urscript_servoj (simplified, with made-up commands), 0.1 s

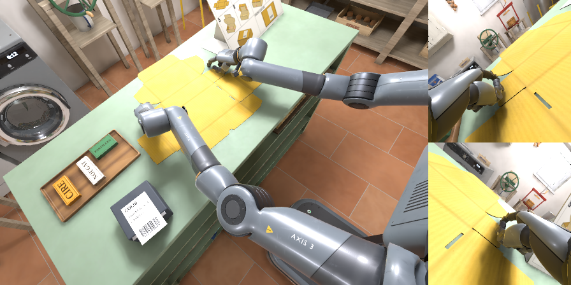R joints 42 12 -20 58 2 -48 32, 784 -178 -7, 22 -1 -97, 97 -4 22, 0, tips 35 78 94, 30 112 119, 6 40 65, -13 37 60. L joints 60 21 -45 37 44 -33 15, 829 172 -5, 21 -5 -98, -96 20 -21, 0, tips 35 -77 94, 30 -111 120, 6 -40 65, -13 -37 60. Torso joints 648. Base. Camera 311 339 646, 37 -32 -87, -75 -65 -8
right: servoj([0.7388, 0.2163, -0.3408, 1.0040, 0.0331, -0.8441, 0.5577])
right: rq_move(255)
right: set_thumb([0.035, 0.078, 0.094])
right: set_index([0.030, 0.112, 0.119])
right: set_middle([0.006, 0.040, 0.065])
right: set_ring([-0.013, 0.037, 0.060])
left: servoj([1.0461, 0.3637, -0.7854, 0.6416, 0.7744, -0.5690, 0.2606])
left: rq_move(255)
left: set_thumb([0.035, -0.077, 0.094])
left: set_index([0.030, -0.111, 0.120])
left: set_middle([0.006, -0.040, 0.065])
left: set_ring([-0.013, -0.037, 0.060])
set_torso([0.648])
set_base([0.000, 0.000, 0.0000])

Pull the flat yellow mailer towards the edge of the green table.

right: servoj([0.7448, 0.2015, -0.3491, 0.9956, 0.0256, -0.8613, 0.5683])
right: set_index([0.030, 0.108, 0.121])
right: set_ring([-0.013, 0.037, 0.059])
left: servoj([1.0344, 0.3584, -0.7891, 0.6661, 0.7386, -0.5873, 0.2981])
left: set_thumb([0.035, -0.078, 0.094])
left: set_index([0.030, -0.109, 0.121])
left: set_ring([-0.013, -0.038, 0.060])
set_base([0.000, 0.000, -0.0002])
